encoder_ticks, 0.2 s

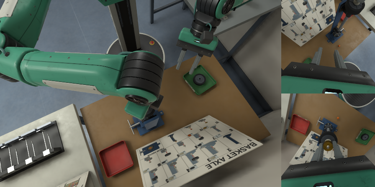R joints 94 25 -80 82 -88 102 -166, 655 -105 361, 0 -1 -100, -69 73 -1, 28. L joints 83 42 -76 119 -108 72 32, 572 75 323, 39 -38 -84, -70 -71 0, 37. Torso joints 625. Base. Camera 757 -125 812, -30 4 -95, 34 94 -7
3118,2330,1135,2983,1043,3210,164,28,2994,2526,1179,3399,821,2867,2417,37,625,0,0,2048

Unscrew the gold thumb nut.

3118,2328,1136,2981,1043,3211,140,18,2994,2526,1179,3398,821,2867,2416,37,625,0,0,2048
